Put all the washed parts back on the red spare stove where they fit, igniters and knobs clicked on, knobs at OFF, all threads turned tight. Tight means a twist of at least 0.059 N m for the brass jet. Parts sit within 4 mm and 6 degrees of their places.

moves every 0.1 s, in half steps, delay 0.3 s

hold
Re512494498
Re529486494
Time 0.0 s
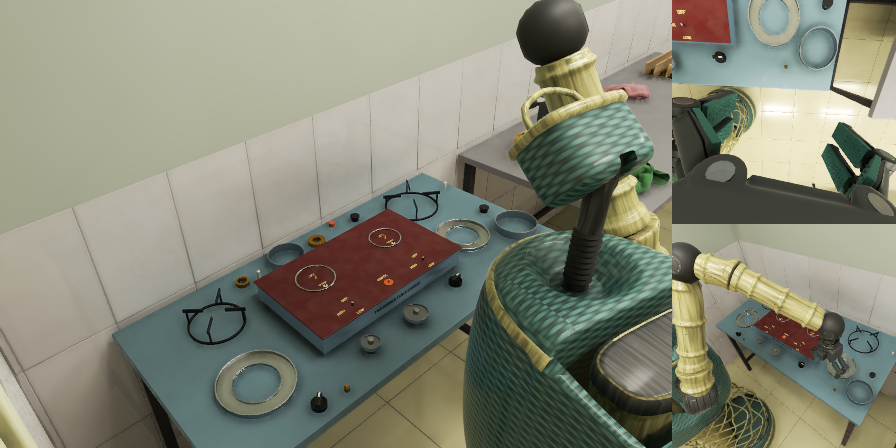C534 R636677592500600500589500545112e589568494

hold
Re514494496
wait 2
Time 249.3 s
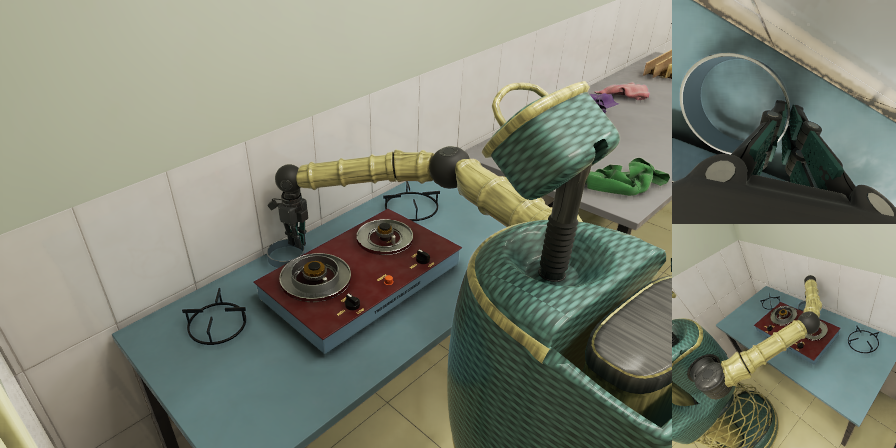C534 R453756614500600500560500580007e568682586

R544426498
R572452498
R593466497
R607476497e615486528
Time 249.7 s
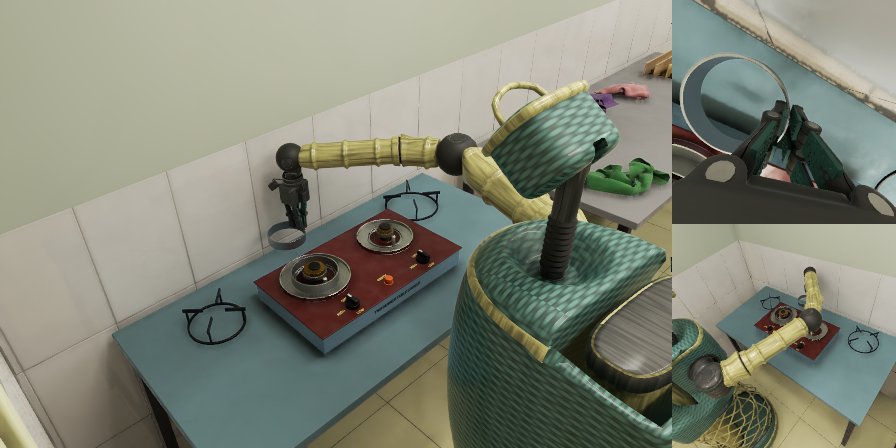C534 R457738614500600501560499580007e572673588

R613478496e616492524
R615482496e616490518
R613480496e617490512
R612480494e614490506
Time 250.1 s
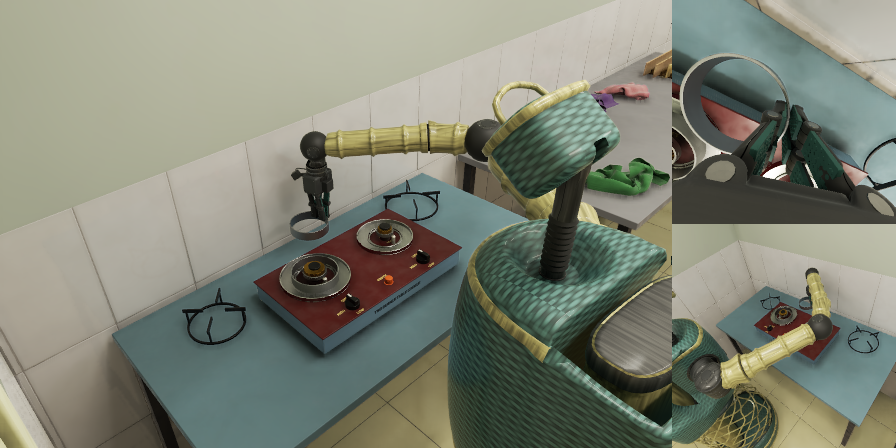C534 R477731614500600501560499580007e593666594

R614482494e613494502
R615482496e613492496
R611482497e610492491
R602488496e599500488
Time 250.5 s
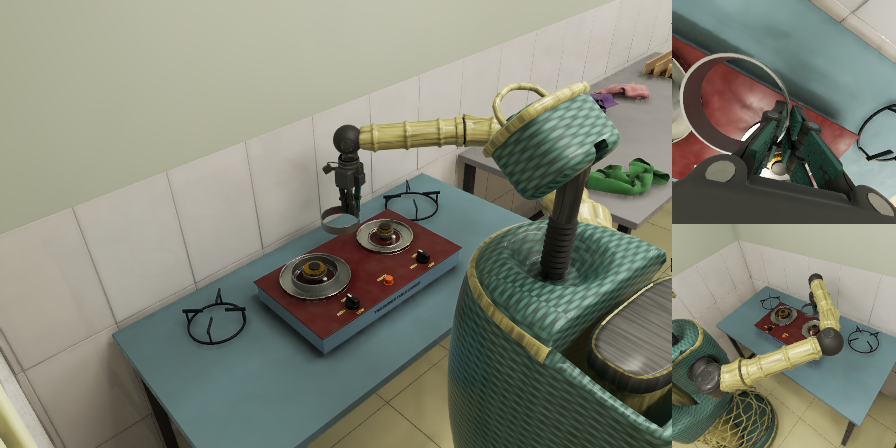C534 R501727613500600501560499580007e617664598

R590494496e587506488
R566512497
R542528498
R518542500
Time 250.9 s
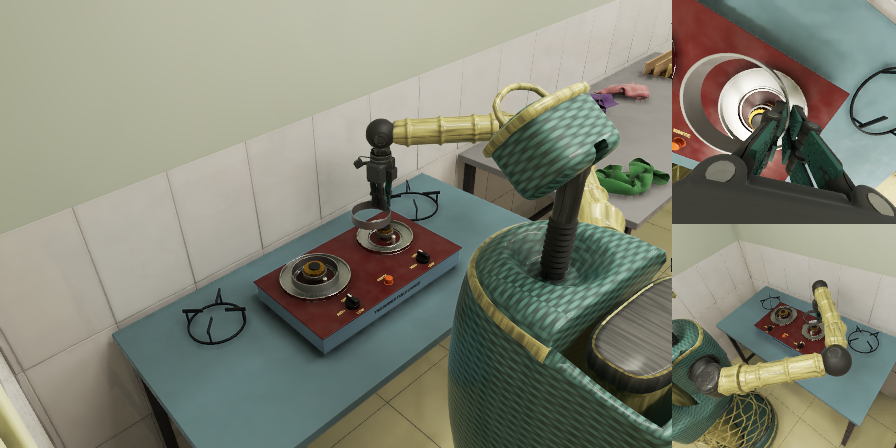C534 R524724613500600501560500580007e641663597

R506548499
R500544498
R500536498e500520502
R500522498
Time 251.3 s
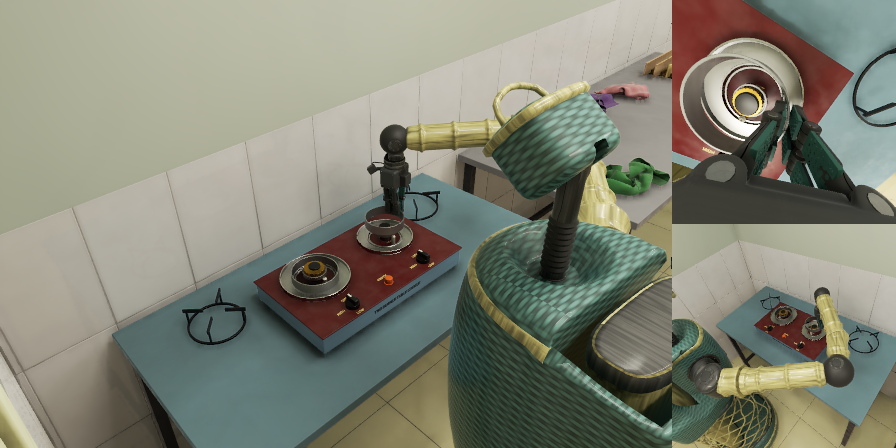C534 R532731613500600500560500580007e650665595

R500512500
R498506500
R498506498
R500504498
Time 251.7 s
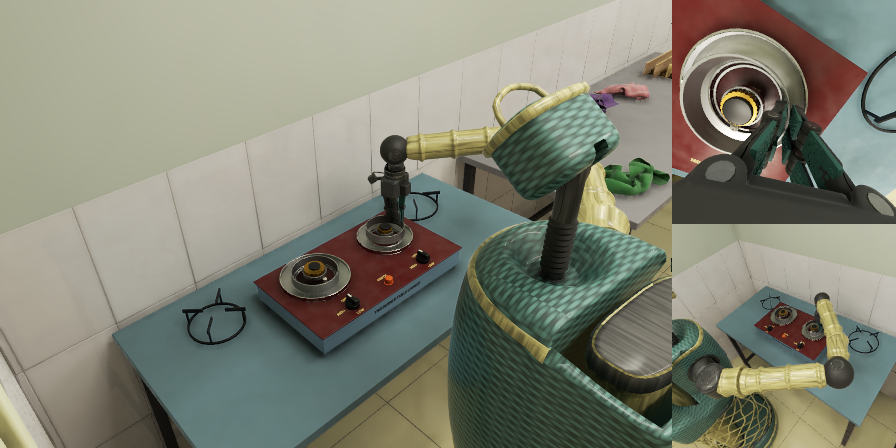C534 R532738613500600500560500580007e650669596

hold
R500500500
hold
hold
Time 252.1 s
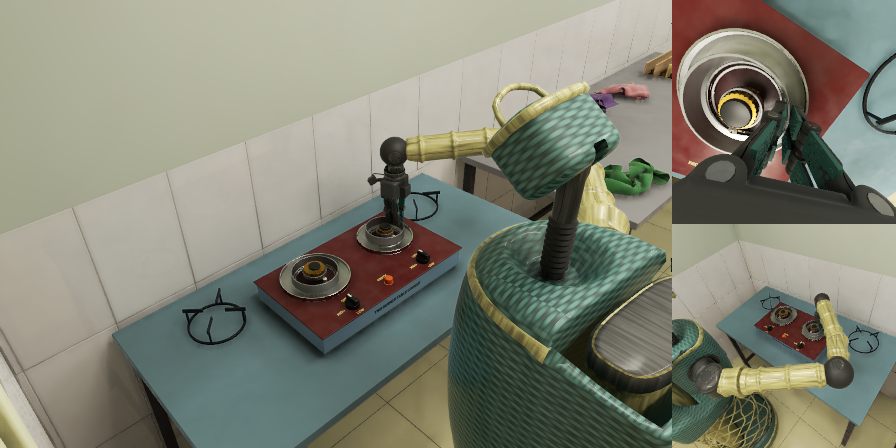C534 R532739613500600500560500580007e650669596

hold
R500500498
R500504498
R500506498
R500506500
R500508500
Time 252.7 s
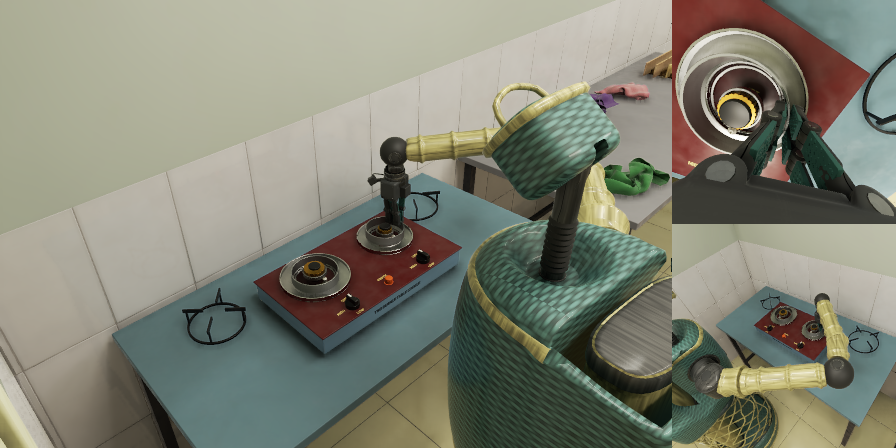C534 R532739613500600500560500580007e650669596

R498508498
R498508498
R500506498
R500504498
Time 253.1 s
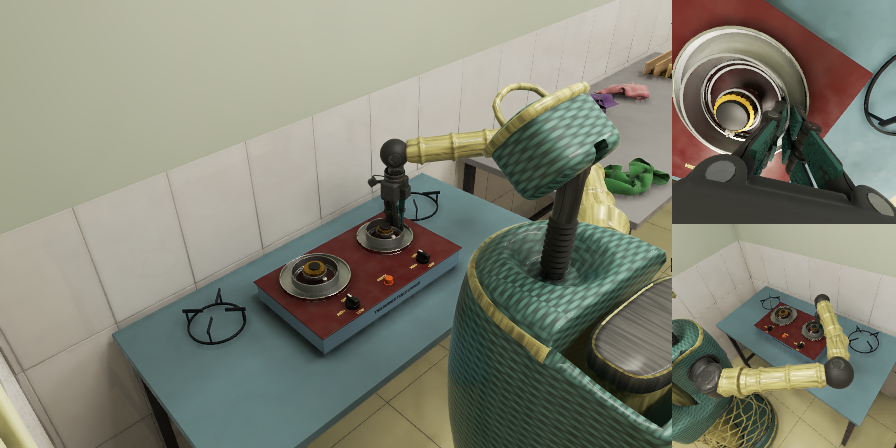C534 R532741613500600500560500580007e650670596

hold
hold
R500502500500500502510
R500500500
R500500500500500500500
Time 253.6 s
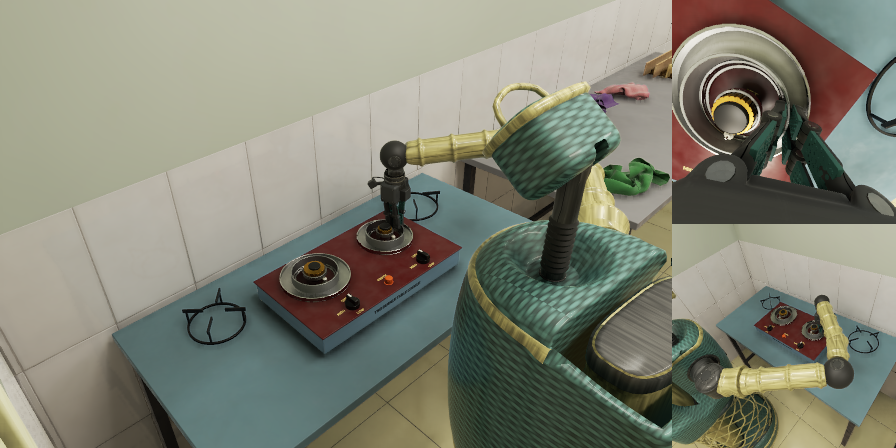C534 R532742613500600500560500580007e650670596

hold
R498498498
hold
hold
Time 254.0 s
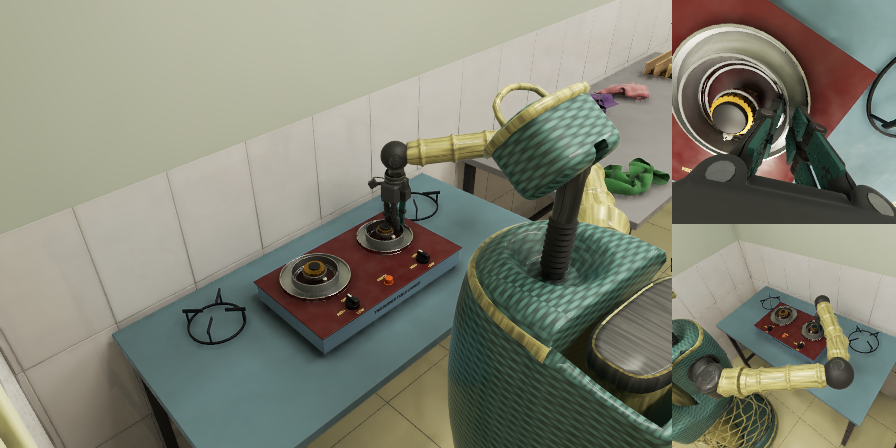C534 R532742613500600500560500580018e650670596

hold
R500492498
R500482500
R501466504500498500500e502496500
R501454510500496500500
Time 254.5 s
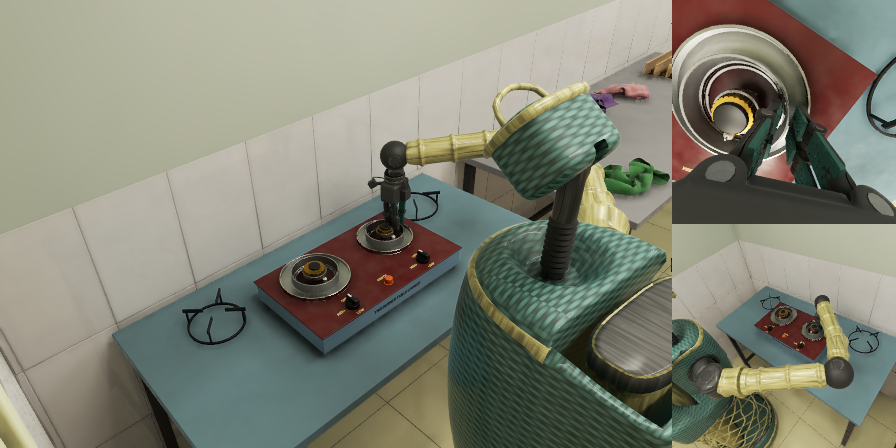C534 R532742613500600500560500580018e650670596

R504454530500490500500
R505462552500484500511
R507482578500474500500
R509502596500468500500e482510504
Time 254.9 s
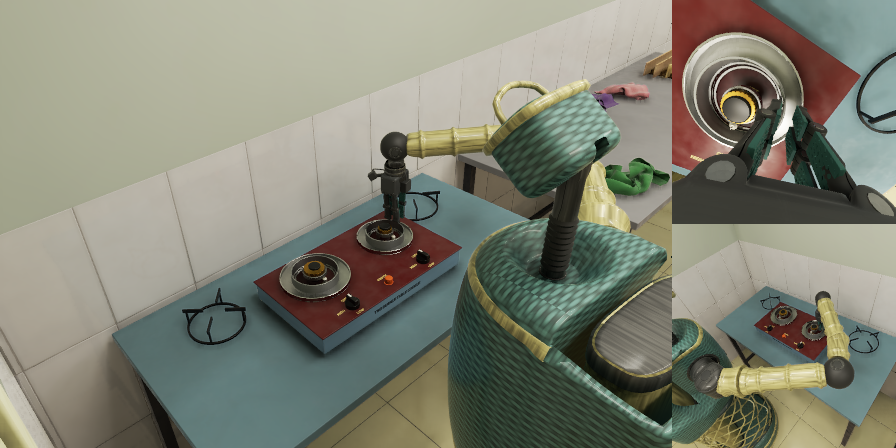C534 R532734615500600500558500581018e651668596

R513514607502464500500e477518507
R513518611502464500500e477514505
R514516613502464500500e469510506
R511518610502462500500e461514507
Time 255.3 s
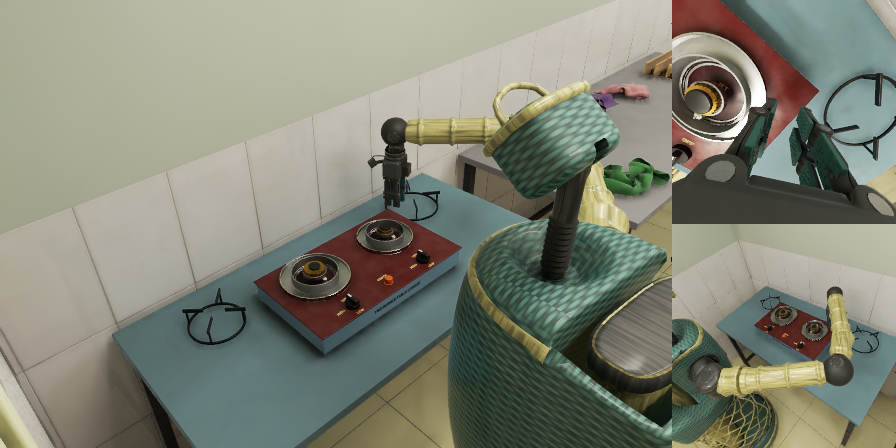C534 R534732633500600499541501591029e649667596

R511518610502462500500e455518508
R513522605502466500500
R510528589504472499500
R505532568504478501500
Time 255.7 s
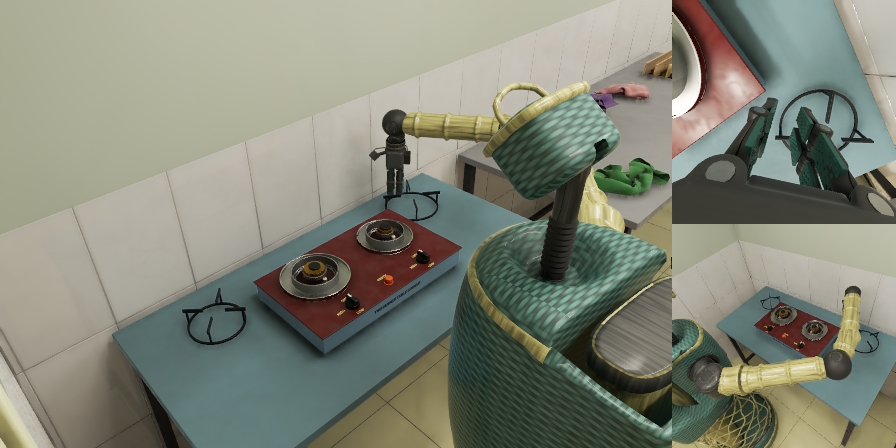C534 R536735657500600499514501599028e641670597

R504536540502486502500
R502536518502492500500
R501526506
R498514500
